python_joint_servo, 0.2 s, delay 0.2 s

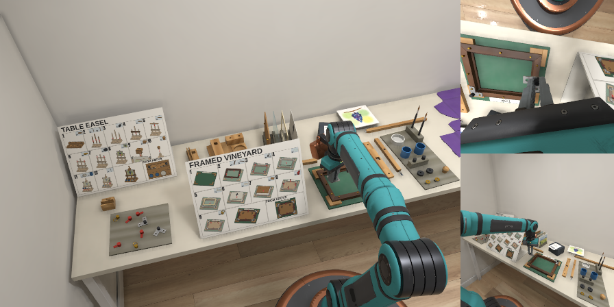R joints 8 -23 127 0 76 -31, 415 -49 892, 0 0 -100, -38 92 0, 11. Base. Camera -475 451 2008, 70 -10 -70, -20 -98 -6
arm.servo_j([0.139, -0.396, 2.213, 0.001, 1.320, -0.534])
arm.gripper.move(0.011)
base.move(0.000, 0.000, 0.000)

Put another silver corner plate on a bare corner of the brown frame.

arm.servo_j([0.159, -0.439, 2.314, -0.002, 1.265, -0.555])
arm.gripper.move(0.000)
